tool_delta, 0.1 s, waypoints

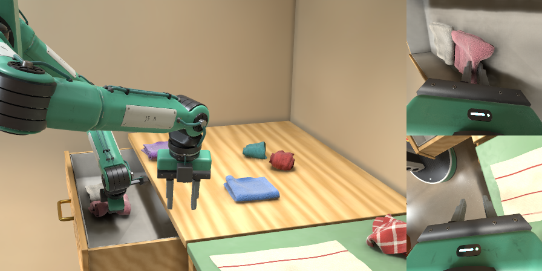R -46 526 1194, -6 99 16, 100 5 8, 40. L -295 802 1791, -18 74 65, 19 68 -71, 13. Base. Camera 846, 0 30 95, 100 0 0

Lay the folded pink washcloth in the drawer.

R500500500500500500500 L500507502501500500496 B500500500
